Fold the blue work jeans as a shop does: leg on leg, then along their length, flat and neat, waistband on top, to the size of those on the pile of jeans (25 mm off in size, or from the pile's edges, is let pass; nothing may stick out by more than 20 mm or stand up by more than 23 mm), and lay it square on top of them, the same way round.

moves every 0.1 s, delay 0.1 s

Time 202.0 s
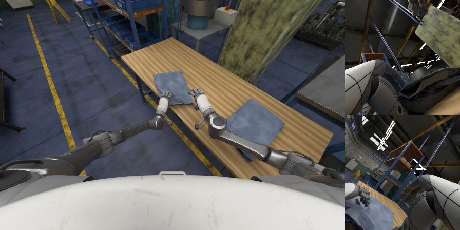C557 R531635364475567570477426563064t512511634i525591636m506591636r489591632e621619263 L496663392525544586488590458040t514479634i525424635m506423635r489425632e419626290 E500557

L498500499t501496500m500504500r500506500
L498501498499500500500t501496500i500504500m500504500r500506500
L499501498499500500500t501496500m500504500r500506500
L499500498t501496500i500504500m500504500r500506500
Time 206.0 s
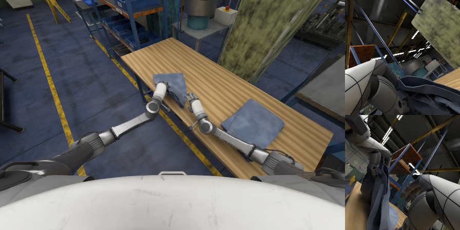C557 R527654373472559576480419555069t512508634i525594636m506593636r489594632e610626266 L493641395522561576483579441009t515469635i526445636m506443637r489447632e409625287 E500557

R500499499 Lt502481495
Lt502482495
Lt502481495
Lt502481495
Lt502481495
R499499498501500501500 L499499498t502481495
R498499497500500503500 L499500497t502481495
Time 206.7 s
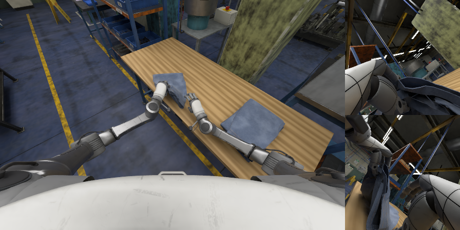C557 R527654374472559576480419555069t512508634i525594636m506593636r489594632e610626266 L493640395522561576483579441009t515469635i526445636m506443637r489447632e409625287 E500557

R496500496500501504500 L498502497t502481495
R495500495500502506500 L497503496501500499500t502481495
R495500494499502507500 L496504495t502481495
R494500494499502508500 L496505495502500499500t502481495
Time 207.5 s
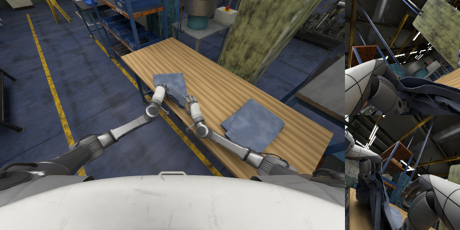C557 R523655370465555576498418558069t512508634i525594636m506593636r489594632e606629263 L491645393523559577484581443009t515469635i526445636m506443637r489447632e408626285 E500557

R493500494499502508500 L496506495t502481495
R494500494499502508500 L496506495501500499500t502481495
R494500494499502508500 L497505495501500499500t502481495
R493503493499502507500 L497505496501499500500t502481495
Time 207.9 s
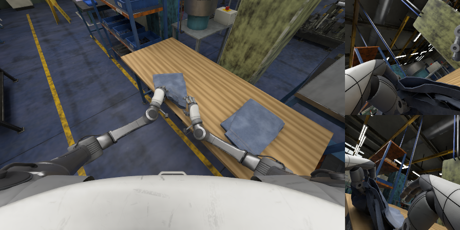C557 R521654369462550578510419558069t512508634i525594636m506593636r489594632e603632262 L489648391523557579484582445009t515469635i526445636m506443637r489448632e407626284 E500557

R492507492498501505500 L497504498501499500500t502481495
R499501501500500499500 L499498501500500500500t502481495
R499500501 L499496501499501500500t502481495
Lt502481495
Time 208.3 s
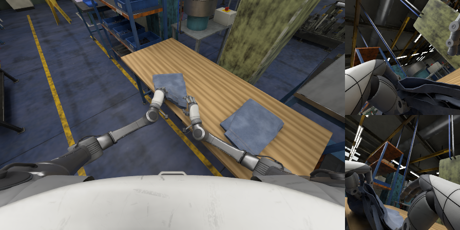C557 R521653370461549578513419557069t512508634i525594636m506593636r489594632e602632263 L489648392523556579484583446009t515469635i526445636m506443637r489447632e407626285 E500557

Lt502481495
Lt502481495
R500497499 Lt502481495
R500494499 Lt502481495
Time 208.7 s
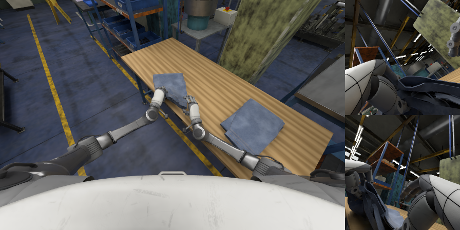C557 R521653370461549578513419557069t512508634i525594636m506593636r489594632e602632262 L489648392523557579484582445009t515469635i526445636m506443637r489448632e407626284 E500557

R500490499 Lt502481495
R500490498 Lt502481495
R500494498 Lt502481495m500507497
Lt502481495
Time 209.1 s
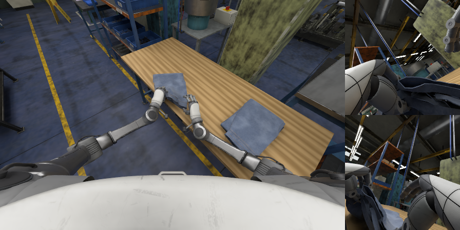C557 R521650369461549578513419557069t512508634i525594636m506593636r489594632e602632261 L489648391523557579484582445009t515469635i526445636m506443637r489448632e407626283 E500557

Lt502481495
Lt502481495
Lt502481495
Lt502481495
Lt502481495
Lt502481495 B500501499
Lt502481495 B499507495
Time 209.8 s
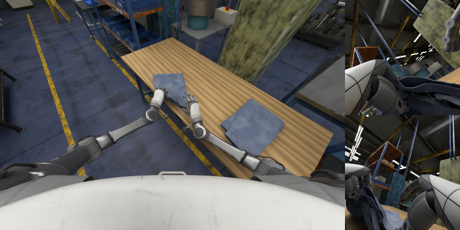C557 R521650369461549578513419557069t512508634i525594636m506593636r489594632e602632261 L489648391523557579484582445009t515469635i526445636m507443637r489448632e407626283 E500557

Lt502481495 B497518486
Lt502481495 B494531477
Lt502481495 B492543468
Lt502481495 B491553461
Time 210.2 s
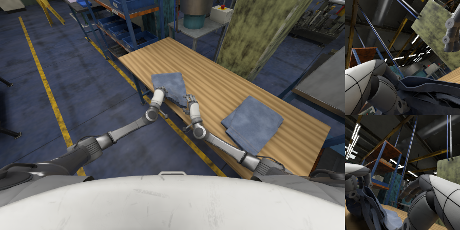C557 R520651369461549578513419557069t512508634i525594636m506593636r489594632e602632262 L488648391523557579484582445009t515469635i526445636m507443637r489448632e407626282 E500557

Lt502481495 B491561455
Lt502481495 B491565452
Lt502481495 B490567450
Lt502481495 B490566450
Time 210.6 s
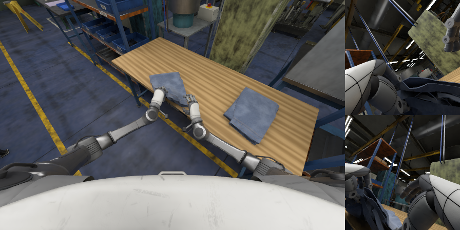C557 R521650369461549578513419557069t512508634i525594636m506593636r489594632e605632263 L489648391523557579484582445009t515469635i526445636m507443637r489448632e409626282 E500557

Lt502481495 B491562453
Lt502481495 B492556458
Lt502481495 B492547464
L502499500500500500500t502481495 B493538471
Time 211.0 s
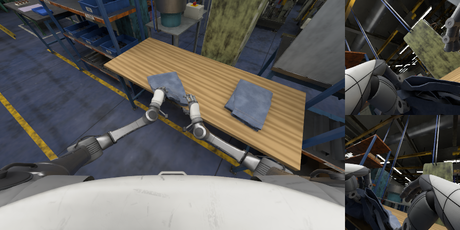C557 R522650369462549578513419557069t512508634i525594636m506593636r489594632e603632261 L490648391523557579484582445009t515469635i526444636m507443637r489448632e408626284 E500557

Lt502481495 B495525481
Lt502481495i497509497 B498513491
L503498498t502481495
Lt502481495
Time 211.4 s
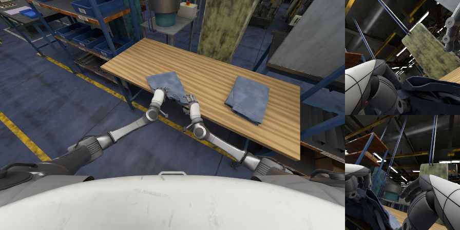C557 R522650369462549578513419557069t512508634i525594636m506593636r489594632e604632261 L490648391523557579484582445009t515469635i525444636m507443637r489448632e409626284 E500557

R501499499 Lt502481495
Lt502481495
Lt502481495
Lt502481495
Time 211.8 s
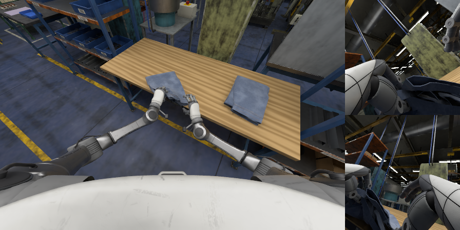C557 R521650369461549578513419557069t512508634i525594636m506593636r489594632e602632261 L489648391523557579484582445009t515469635i525445636m507444637r489448632e407626283 E500557

Lt502481495
Lt502481495
Lt502481495
Lt502481495
Rt500498500i500502500m500502500r500502500 Lt502481495
R499500500t500497500i500503500m500503500r500503500 Lt502481495
R497501501501500501500 Lt502481495
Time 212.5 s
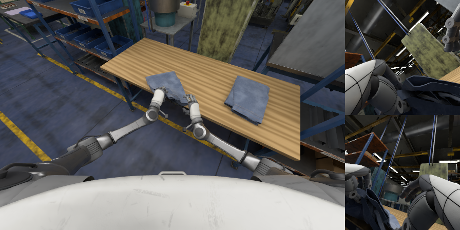C557 R521650369461549578513419557070t512508634i525594636m506594636r489594632e603632261 L489648391523557579484582445009t515469635i525445636m507444637r489448632e407626283 E500557

R495502502502501501500 Lt502481495
R493504503502501502500 Lt502481495
R491506504502502502500 Lt502481495
R490506504502502503500 Lt502481495
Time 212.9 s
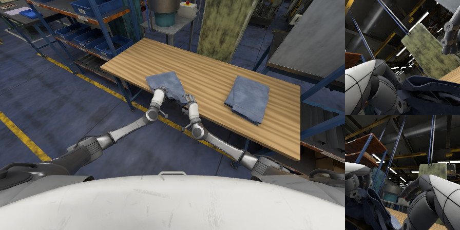C557 R519652370461547579515418556074t511506634i525596636m507596636r489597632e600632262 L489648391523557579484582445009t515469635i525445636m507444637r489448632e407626283 E500557

R490507504502502503500 Lt502481495
R490507505503502503500 Lt502481495
R490507506503502502500 Lt502481495
R490507506502502502500 Lt502481495
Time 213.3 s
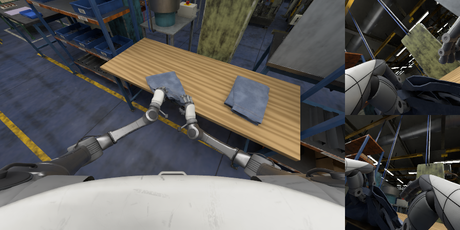C557 R516654372462543582519417553075t511506634i525596636m507596636r489597632e594634265 L489648391523557579484582445009t515469635i525445636m507444637r489448632e407626283 E500557

R490507505502502502500 Lt502481495
R490506505502501503500 Lt502481495
R492504507502501502500 Lt502481495
R494502510 Lt502481495
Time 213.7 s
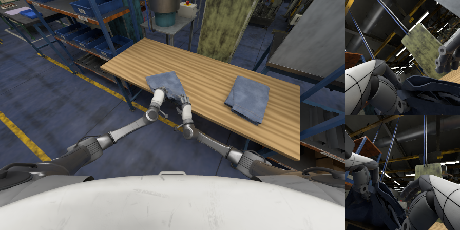C557 R511658376462538584524416549075t511506634i525596636m507596636r489597632e588635269 L489648391523557579484582445009t515469635i525445636m507444637r489448632e407626283 E500557

R495500512 Lt502481495
R495499512 Lt502481495
R495500512 Lt502481495
R496500512 Lt502481495
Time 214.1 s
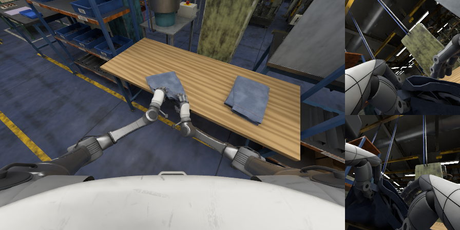C557 R509658380462537585525416548075t511506634i525596636m507596636r489597632e584634274 L489648391523557579484582445009t515469635i525445636m507444637r489448632e407626283 E500557

R496500512 Lt502481495
R495499512 Lt502481495
R496499512 Lt502481495
R497499512 Lt502481495
